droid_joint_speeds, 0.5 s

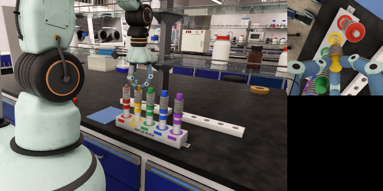R joints 3 -5 131 1 45 -3, 307 -17 1008, 1 1 -100, 100 -2 1, 14, tips 0 -14 145, 14 8 145, -13 7 145. Torso joints 260. Base. Camera -284 -437 1205, 79 53 -31, 56 -83 2

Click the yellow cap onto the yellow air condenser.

[0.00, -0.05, -0.02, 0.00, 0.06, 0.00, 1.00, 0.000, 0.002, -0.002, 0.000, 0.000, 0.000, 0.005, -0.003, -0.005, 0.000, 0.000, 0.000, 0.000]
